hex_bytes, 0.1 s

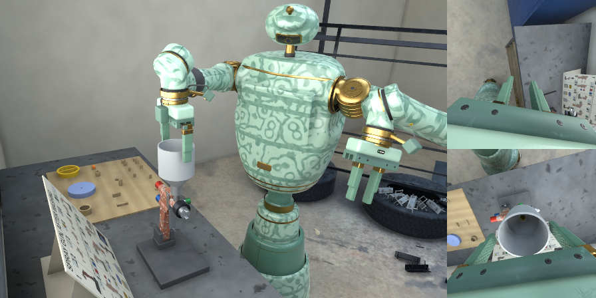R -106 335 817, 1 100 1, 54 0 -84, 110. L 317 377 682, -21 94 -26, -95 -26 -17, 34. Base. Camera 708, 2 37 93, 100 -4 0

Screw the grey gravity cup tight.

8027F98038037F9559005800800800800800800B12800800800
